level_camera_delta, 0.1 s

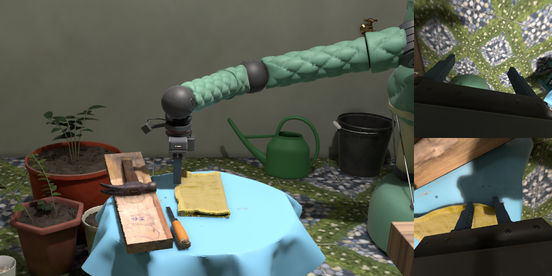R -63 575 1342, 0 100 0, -7 0 100, 40. L 966 366 1039, 0 100 0, -100 0 -8, 110. Camera 1016, 1 33 95, 100 -3 0

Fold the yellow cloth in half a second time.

R494487498 L500500500500500500500
